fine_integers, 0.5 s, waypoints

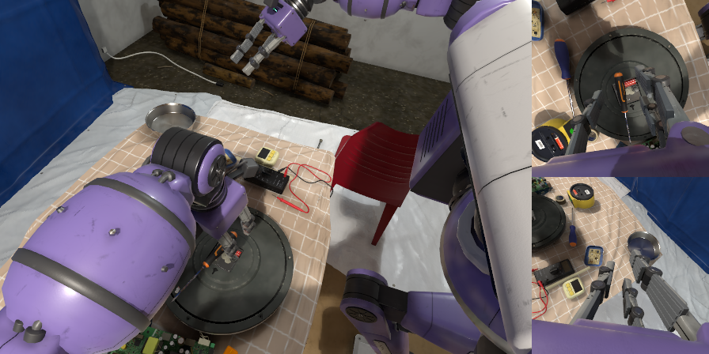R 644 -485 228, 50 50 -71, 71 -71 0, 22. L 533 -73 114, -6 -23 -97, -96 28 -1, 60. Camera 409 187 608, 14 -64 -76, -95 -31 9
64436,-48546,22797,-24622,-10167,-10158,2164,53303,-7348,11442,17650,-23569,2298,5985

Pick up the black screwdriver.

64429,-48541,22810,-24604,-10166,-10169,2163,53824,-7566,10407,18597,-25249,26,5984
